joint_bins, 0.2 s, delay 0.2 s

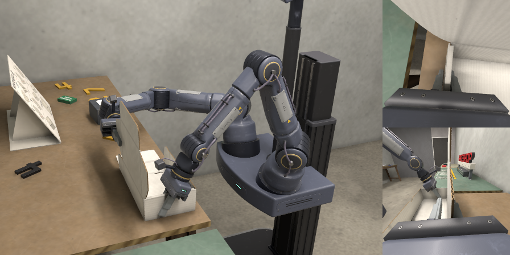R joints 37 79 85 72 -20 59 -77, 586 -21 151, 1 99 -14, 100 0 7, 21. L joints -35 33 -44 108 12 18 -13, 540 224 26, 48 0 -88, 0 -100 0, 14. Torso joints 403. Base. Camera 906 1285 844, -36 -83 -43, -92 39 2

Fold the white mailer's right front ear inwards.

132 113 129 123 122 144 143 71 128 128 128 128 128 128 128 32 127 128 128 128
